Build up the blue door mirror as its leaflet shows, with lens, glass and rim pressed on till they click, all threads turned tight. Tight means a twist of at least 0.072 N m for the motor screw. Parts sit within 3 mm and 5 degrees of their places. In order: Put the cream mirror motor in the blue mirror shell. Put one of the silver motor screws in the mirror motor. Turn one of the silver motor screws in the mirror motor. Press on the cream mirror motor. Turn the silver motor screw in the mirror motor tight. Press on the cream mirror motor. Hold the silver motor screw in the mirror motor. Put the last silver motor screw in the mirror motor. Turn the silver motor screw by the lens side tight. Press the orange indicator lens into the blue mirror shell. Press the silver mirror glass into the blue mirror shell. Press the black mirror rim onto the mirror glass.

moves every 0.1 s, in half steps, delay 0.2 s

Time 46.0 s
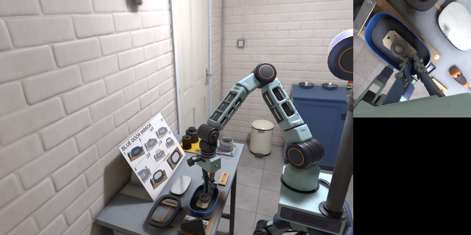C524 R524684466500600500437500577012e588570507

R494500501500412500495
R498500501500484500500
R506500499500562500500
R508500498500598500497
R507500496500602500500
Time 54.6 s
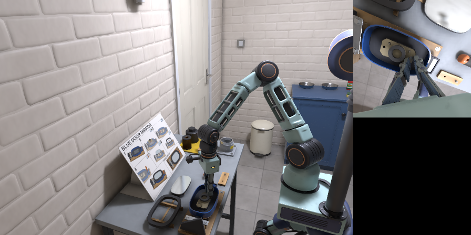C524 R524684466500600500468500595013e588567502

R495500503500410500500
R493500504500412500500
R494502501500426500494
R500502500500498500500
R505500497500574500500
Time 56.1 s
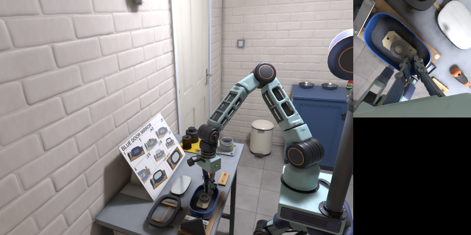C524 R524684466500600500446500584013e588570508

R498500501500482500500
R505500497500570500500e506476475
R509500495500606500500
R508500493500614500500
R505500492502616499497
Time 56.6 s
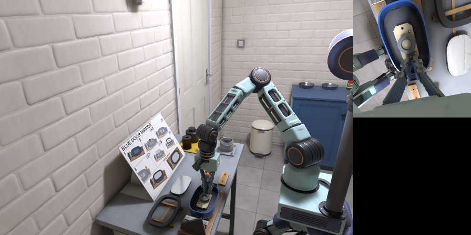C524 R523684467500600500414500550008e587575514

R502500492502606499500
R500500496500566500500
hold
R500500500500504500500
R498500501500500500500
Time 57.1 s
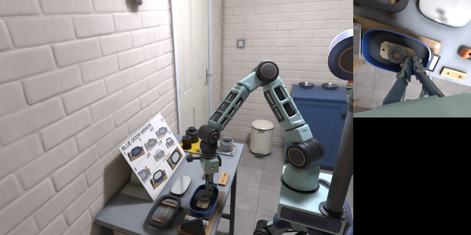C524 R524685465500600500489500599007e588565500

hold
hold
R498500501500500500505
hold
hold
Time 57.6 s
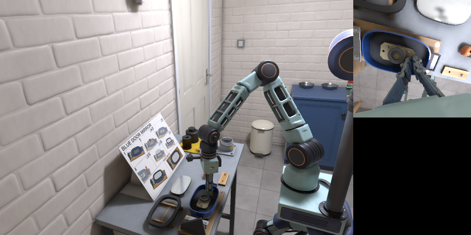C524 R524685465500600500491500600007e588565500

hold
R501500502500474500500
R499500503500430500500
R497500507500402500500
R494500506500394500500
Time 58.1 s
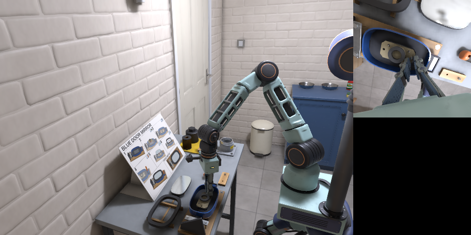C524 R524684465500600500476500597013e588566501

R494500506500392500500
R493502504500392500500
R495502503500416500487
R498502501500462500500
hold
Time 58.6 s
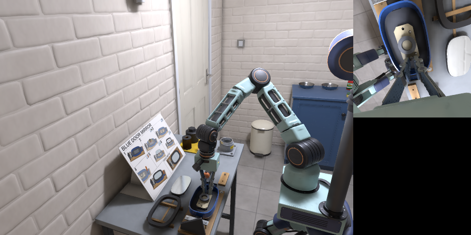C524 R523684467500600501408500540012e586577515

hold
hold
hold
R500500500499512498500
R502500499499532498500
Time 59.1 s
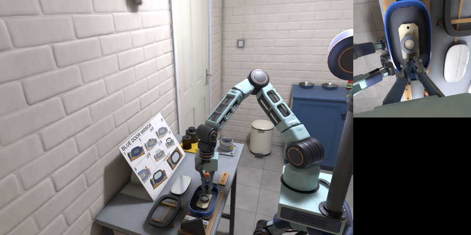C524 R522685467500600501403500524007e585579517

R503500498500546500500
R503500498500552500500
R503500498500552500500
R503500498500550500500
R502500496500552500500
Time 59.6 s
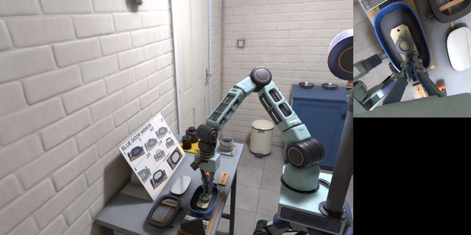C524 R523685467500600500418500557007e586575513

R502500496500552500500
R502500496500552500500
R501500497500550500500
R501502497500550500500
R501502497500552500500
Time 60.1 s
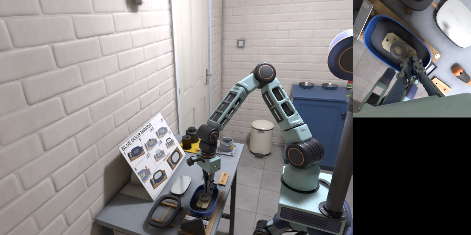C524 R524685466500600500455500589007e588569506

R501502497502542499500
R502502499502520499500
hold
hold
R501502502500500500510
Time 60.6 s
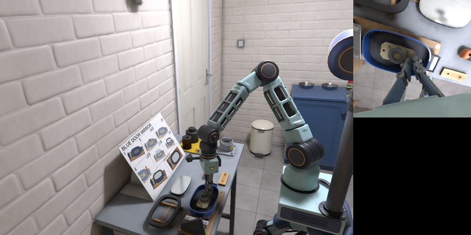C524 R524685465500600501486499599007e588565500

R501502502500500500506
hold
R500502500499498498500
R500502500499492498500e498508513
R499502503500462500500e498516527
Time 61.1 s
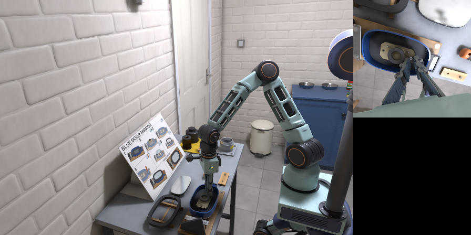C524 R524684465500600501487499599013e588565500

R498500504500430500500
R499500505500414500500
R496500505498412501500
R496502505500412500500
R495502503500420500487
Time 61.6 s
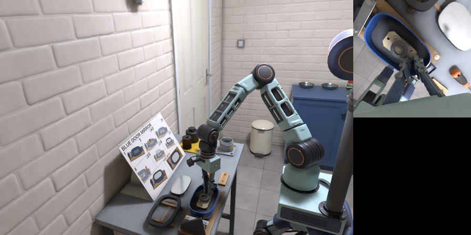C524 R524684466500600500445500584013e587570508

R496502500500450500500
R498502501
hold
hold
hold
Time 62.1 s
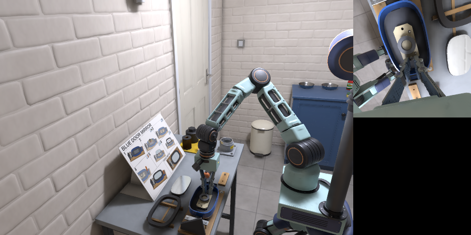C524 R523684467500600500409500542013e586577515

hold
hold
hold
hold
R500500500500504500500
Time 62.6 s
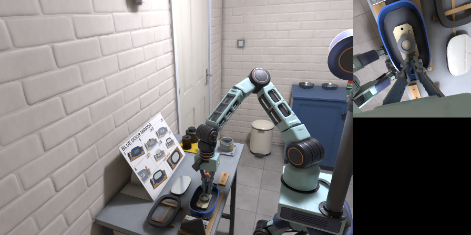C524 R523685467500600500409500542007e586577515

R502500499500518500500
R502500499500534500500
R503500498500544500500
R503500498500544500500
R503500498500544500500
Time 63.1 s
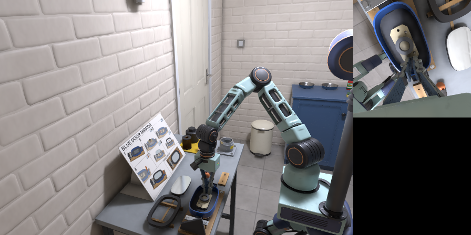C524 R523685467500600500418500557007e586575513

R502502496500544500500
R501502497500544500500
R501502497500540500500
R502502499500526500500
hold
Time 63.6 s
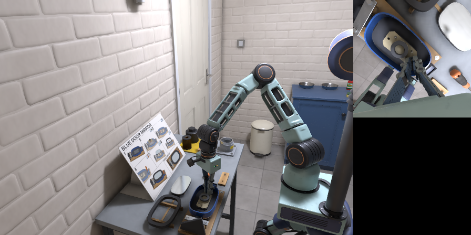C524 R524685466500600500448500585007e587570507

hold
R500500500502500499510
R500500500502500499506
hold
R500502500
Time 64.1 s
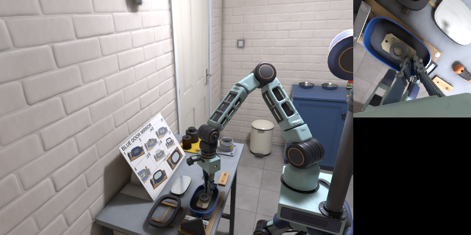C524 R524685466500600500455499589010e588569505

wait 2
R501480502500500500513
R506460510
R522462543500504500500
R538476578499510498500
R551488595499518498500
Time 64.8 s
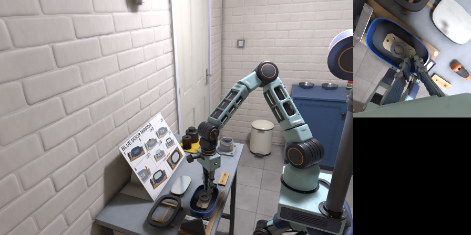C524 R524680467500600501455499589013e591567505

R555496598500524500500e585492516
R562500594500528500500
R565502592500530500500
R566506586500530500500
R566514577502524499500
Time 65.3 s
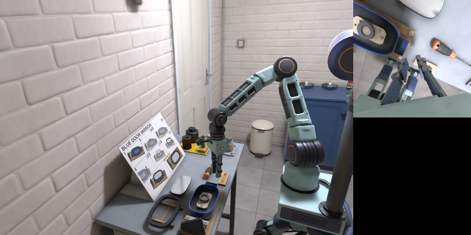C524 R536677488500600500469500595026e613564509

R548532555501516497500
R527546533501512497500
R511546514502506499500
R504534502
R500518500
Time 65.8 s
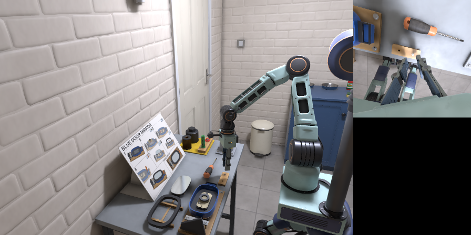C524 R553683509500600499492501600026e626565510

hold
hold
hold
R499512498500500500497
R500522500500502500490
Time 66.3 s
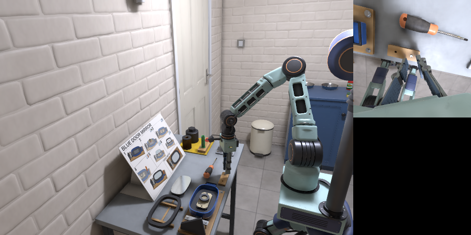C524 R553688509500600500492500600026e624565512

R500524500
R502518499
hold
R500502500
hold
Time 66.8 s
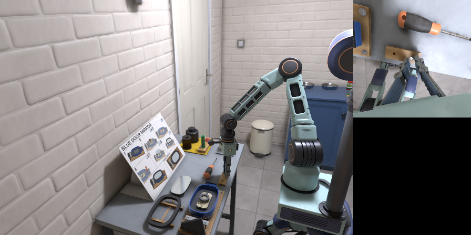C524 R553693509500600500493500600016e621567514

hold
R500500500500500500484
hold
hold
hold
hold
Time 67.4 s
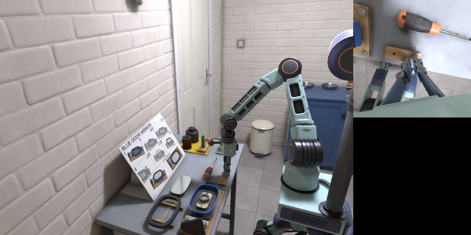C524 R553693509500600500493500600008e621567514

hold
R500488500
R500466500
R495442491500504500500
R484426477500510500500
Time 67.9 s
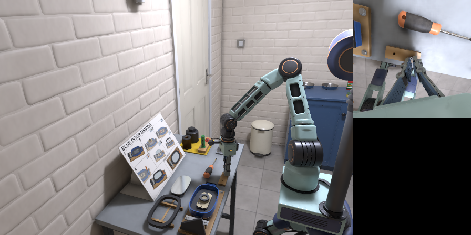C524 R553692509500600500493500600007e621566513

R466428455499518498500
R449448432499530498500
R437468416499540498500e445486475
R435478408500548500500e436498492
R435486408498552501500e433502494
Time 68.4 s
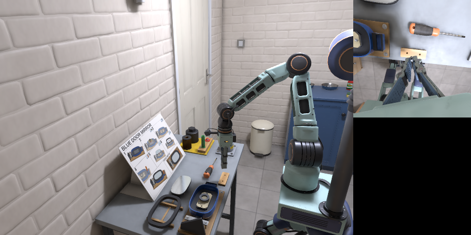C524 R546675500500600500507500600007e621559502

R438494406498554501500e429506492
R443500403498556501500e426504479
R447506401498554501500e426502463
R451512401498548501500e427504460
R454516406501540502500e429510464
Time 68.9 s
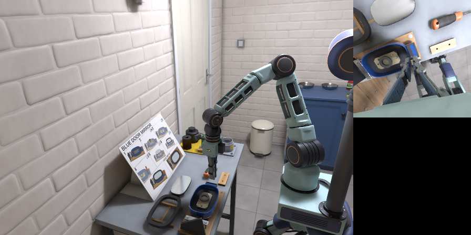C524 R529672474501600500554499584007e602560498

R460516415501530502500
R468516428498518501500
R477518446498510501500
R486522469
R493518485
